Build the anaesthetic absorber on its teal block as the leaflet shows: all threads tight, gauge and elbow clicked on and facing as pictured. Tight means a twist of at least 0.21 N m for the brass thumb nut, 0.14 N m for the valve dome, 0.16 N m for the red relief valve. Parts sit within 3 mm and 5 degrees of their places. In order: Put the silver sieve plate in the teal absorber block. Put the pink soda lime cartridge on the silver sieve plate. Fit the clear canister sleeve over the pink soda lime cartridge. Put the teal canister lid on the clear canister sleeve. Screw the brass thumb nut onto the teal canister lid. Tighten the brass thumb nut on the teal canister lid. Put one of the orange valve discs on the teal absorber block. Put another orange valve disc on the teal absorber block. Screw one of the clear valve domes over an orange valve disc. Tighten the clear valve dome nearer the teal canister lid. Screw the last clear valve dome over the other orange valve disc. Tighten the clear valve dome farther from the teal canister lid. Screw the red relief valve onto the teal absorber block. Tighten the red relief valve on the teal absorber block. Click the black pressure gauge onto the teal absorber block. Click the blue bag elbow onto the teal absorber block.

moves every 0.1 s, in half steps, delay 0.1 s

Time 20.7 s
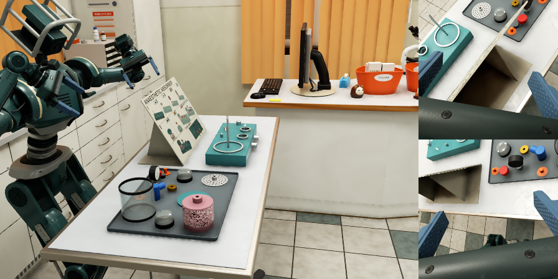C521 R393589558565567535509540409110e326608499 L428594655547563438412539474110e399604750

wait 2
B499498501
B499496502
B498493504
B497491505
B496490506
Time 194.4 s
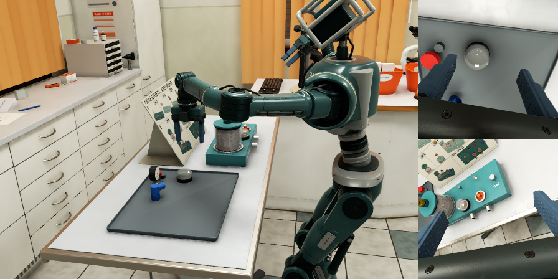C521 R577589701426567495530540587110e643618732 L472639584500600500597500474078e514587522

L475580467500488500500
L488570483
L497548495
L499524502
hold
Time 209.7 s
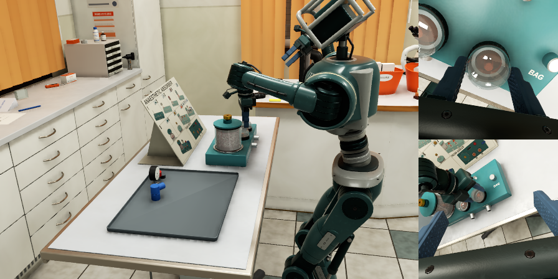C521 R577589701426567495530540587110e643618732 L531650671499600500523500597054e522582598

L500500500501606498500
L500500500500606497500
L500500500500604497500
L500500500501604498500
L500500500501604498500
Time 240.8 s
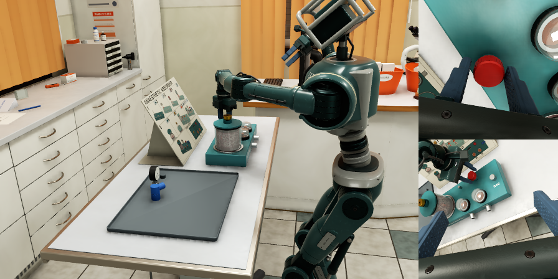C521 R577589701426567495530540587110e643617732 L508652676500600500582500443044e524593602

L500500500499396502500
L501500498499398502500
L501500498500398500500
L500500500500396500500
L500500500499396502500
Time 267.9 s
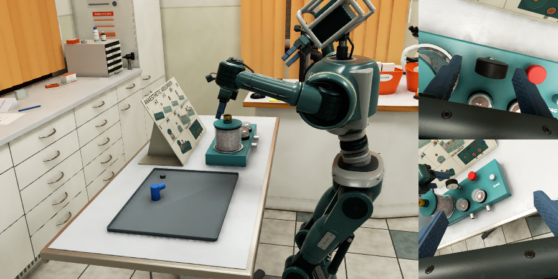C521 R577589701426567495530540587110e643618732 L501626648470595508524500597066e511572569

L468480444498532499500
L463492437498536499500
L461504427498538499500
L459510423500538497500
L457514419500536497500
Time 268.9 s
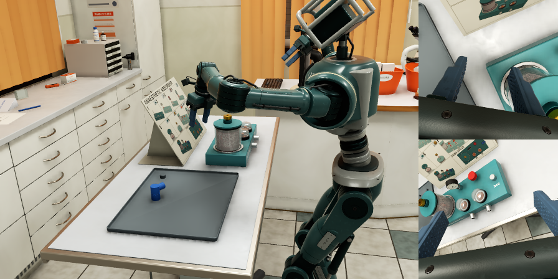C521 R577589701426567495530540587110e643618732 L478630606483596523580500560054e513583523

L455528415498536499500
L460526422500536500500
L465524428500536500500
L466526431497538500500
L464526430497538500500
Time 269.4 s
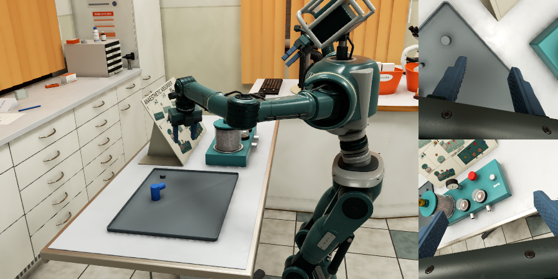C521 R577589701426567495530540587110e643618732 L468636587491596527595500532054e518589512

L463526429500538500500
L462528426500538500500e503510493
L464530424498538499500e501506498
L462532423497538500500
L460534422499538502500
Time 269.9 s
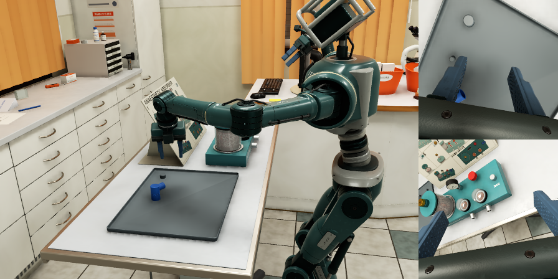C521 R577589701426567495530540587110e643618732 L457644566501596527600500497054e519592511

L460534422500536500500
L462532426500534500500
L470526442499528502500
L479518460499520502500
L489508478499512502500
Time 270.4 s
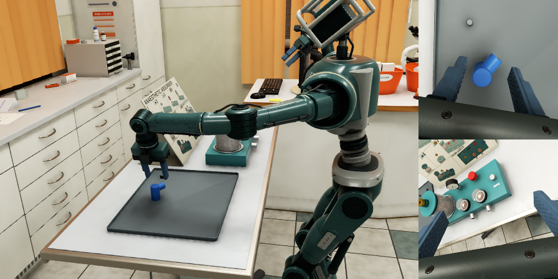C521 R577589701426567495530540587110e643618732 L448652548509596525595500468054e516596517

L498502493
hold
hold
L499514502498498499500
L499530502498496499500
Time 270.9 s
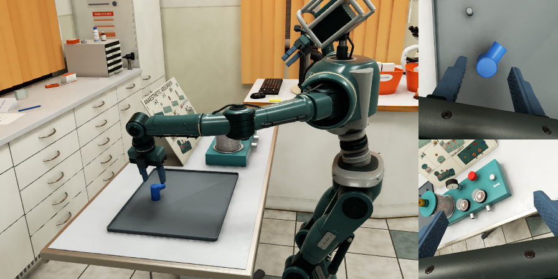C521 R577589701426567495530540587110e643618732 L447654546509597524594500465054e515597518

L499538502
L500538500
L502534501
L500528500
L500516500
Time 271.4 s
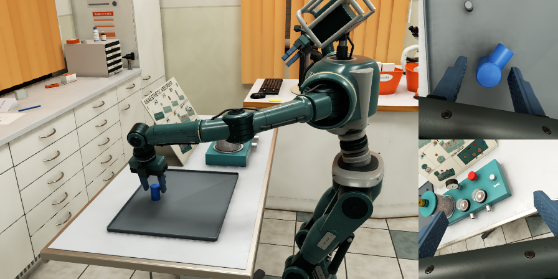C521 R577589701426567495530540587110e643618732 L447664546509597524594500466054e515601519

hold
hold
hold
L498500499500500500490
hold
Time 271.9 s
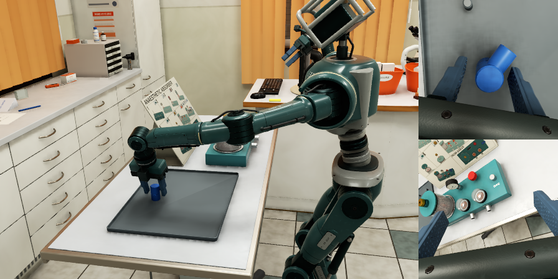C521 R577589701426567495530540587110e643618732 L447664546509597524594500466051e515601519

hold
hold
L502500501500500500460
L502500501500500500460
L501500498500500500465
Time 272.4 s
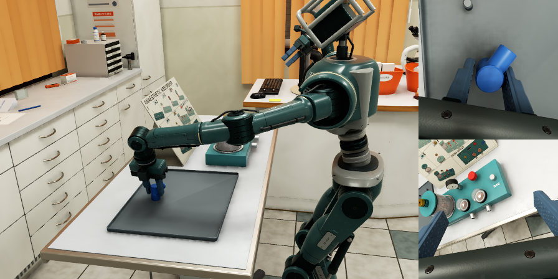C521 R577589701426567495530540587110e643618732 L447664546509597524594500466029e515601519

hold
hold
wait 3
L500474500
L500446503
L507424516
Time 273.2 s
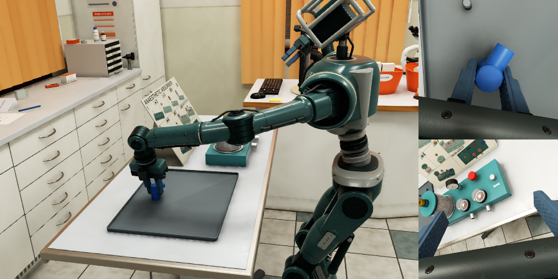C521 R577589701426567495530540587110e643618732 L447660546509597524594500466029e515599518

L516414531500498500500
L528420551500494500500
L539436570500492500500e512472482
L545452581500492500500e506478489
L547462585501492498500e503484497
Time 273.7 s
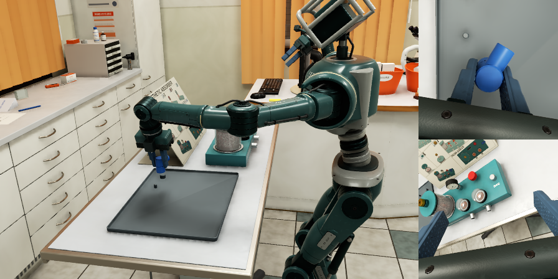C521 R577589701426567495530539587110e643618732 L456639561507597524596500471029e518591513

L549468586501490498500e500482503
L549468589500490500500e494486511
L551466590500492500500e492486517
L549468589501492498500
L548470587501492498500
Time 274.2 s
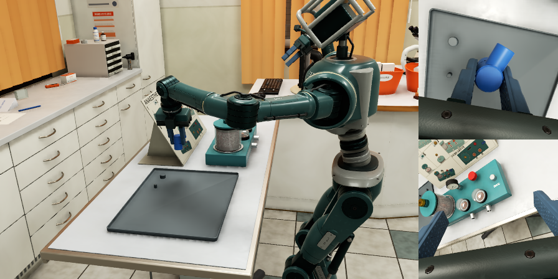C521 R577589701426567495530539587110e643618732 L468631583505597525598500478028e516586516

L549470589500492500500
L551474590500492500500
L551476590500490500500
L551478590500490500500
L551480590502492501500e485476557
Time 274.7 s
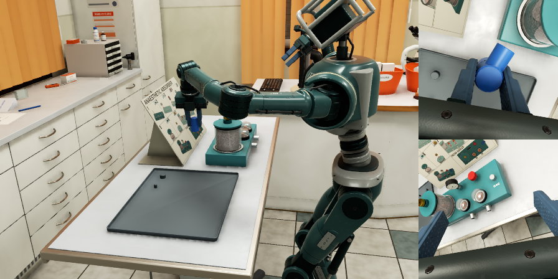C521 R577589701426567495530539587110e643617732 L482624608503597525599500487028e512582529

L549484591502492501500e487476561
L552488591501490498500e487478570
L552490591501490498500
L552492591500492500500
L551494593500492500500
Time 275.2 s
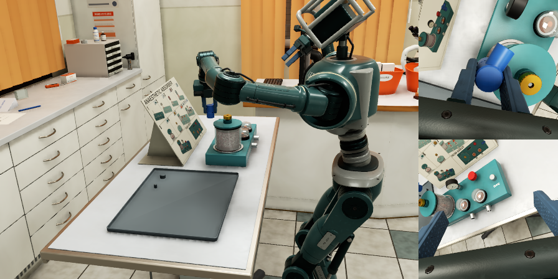C521 R577589701426567495530539587110e643618732 L498620635501597525600500496028e509576548

L551496593502492501500
L551500593502492501500
L552502591500490500500
L552502591500490500500
L552502591502492501500
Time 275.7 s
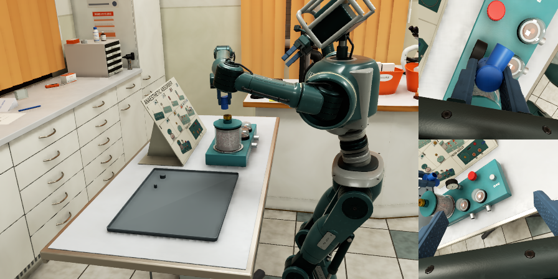C521 R577589701426567495530539587110e643618732 L513620661499597525600500505028e512574572

L551506590502492501500
L551512590502490501500
L547532585500490500500
L542552572501492498500
L528574551e522530546
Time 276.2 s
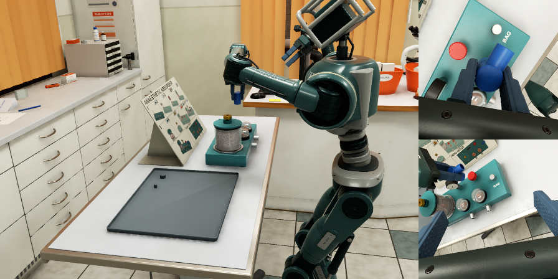C521 R577589701426567495530539587110e643618732 L526627684497597525599499513028e522576595

L516588528502498501500e510538529
L507576511e501534511
L502554501
L498526499
hold
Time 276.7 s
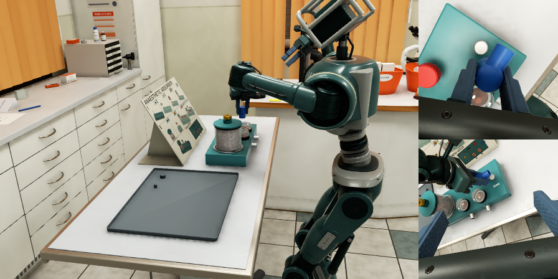C521 R577589701426567495530540587110e643618732 L528644688497597525599500514028e523583599

hold
hold
L492502509
L485504519
L485506521
L486504520
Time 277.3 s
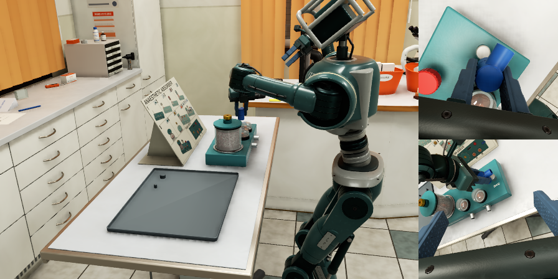C521 R577589701426567495530540587110e643618732 L526645690497597525599500514028e525585602

L489504514
L494506508
L496508505
L499510502
L500512500
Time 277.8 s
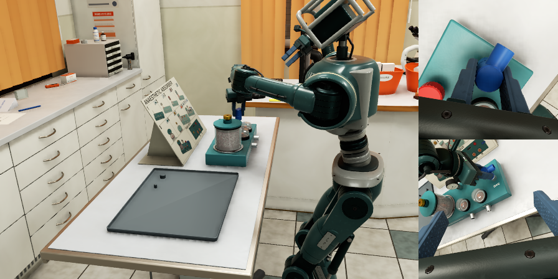C521 R577589701426567495530540587110e643618732 L524646693497597525599500514028e526587604

L500512500
L500510500
L500512500
hold
hold
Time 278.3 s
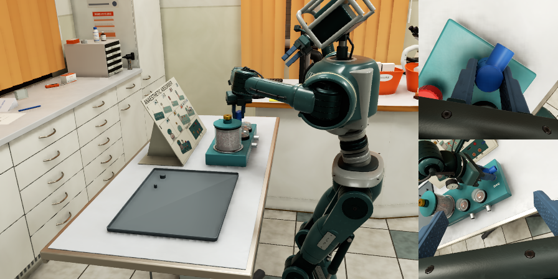C521 R577589701426567495530540587110e643618732 L524649693497597525599500514028e526589605

hold
L500506500
L500514500
L500520500
L500518500
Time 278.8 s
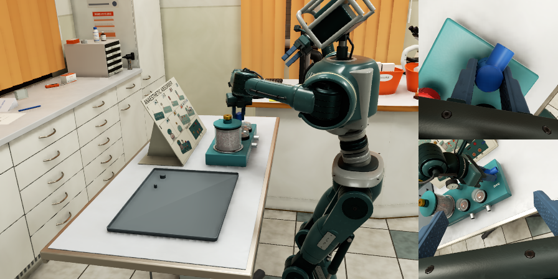C521 R577589701426567495530540587110e643618732 L524652693496597526599500514028e526590605

L500518500
L500524500
L500532500
L500538500
L500538500
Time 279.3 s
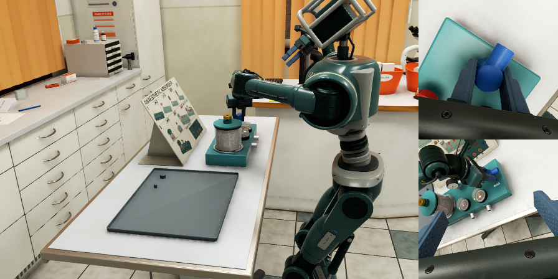C521 R577589701426567495530539587110e643618732 L524652693496596527599501514029e526590605

L500536500497500497500
L500526500
L500516500
L500504500
L500496500
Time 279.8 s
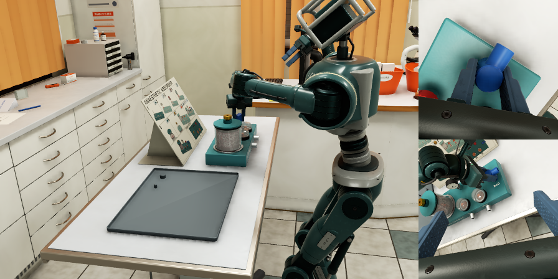C521 R577589701426567495530539587110e643618732 L524652693496596527599500513028e526590604

L500494500
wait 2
L500496500
L500498500498498499516
L500500500
hold
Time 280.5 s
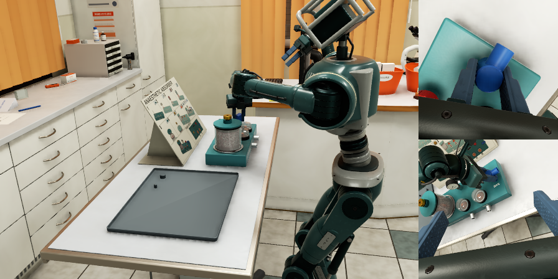C521 R577589701426567495530540587110e643617732 L524652693496596526599500513038e526590604

L500502500
L500498500
L501474498
L500446497
L500418497
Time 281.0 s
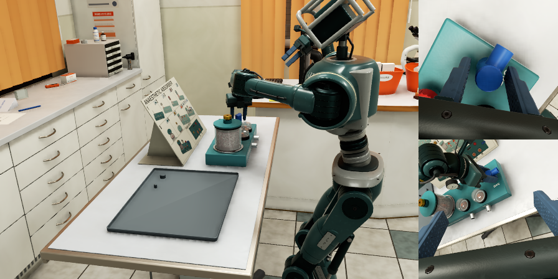C521 R577589701426567495530540587110e643618732 L524648693497597525599500514044e526587604

L503402493
L509396479
L515400463
L520410450
L524422442
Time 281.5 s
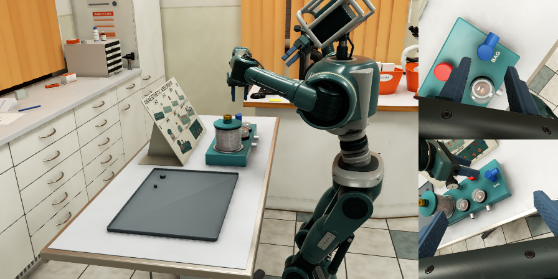C521 R577589701426567495530540587110e643618732 L527622687496597526599500514044e524572597

L522440451
L517462463
L508482481
hold
hold
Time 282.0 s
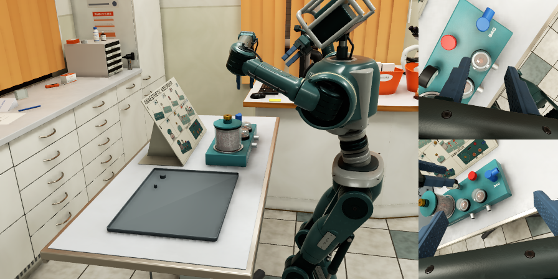C521 R577589701426567495530540587110e643618732 L531610677497597526599500514044e522566589

L500502500
hold
hold
hold
hold
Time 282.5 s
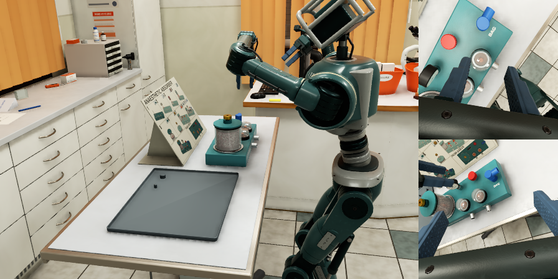C521 R577589701426567495530540587110e643618732 L531610677497597525599500514044e522566589

hold
hold
hold
hold
hold
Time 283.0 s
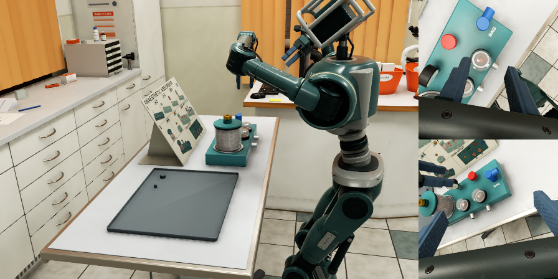C521 R577589701426567495530540587110e643618732 L531610677497597525599500514044e522566589

done
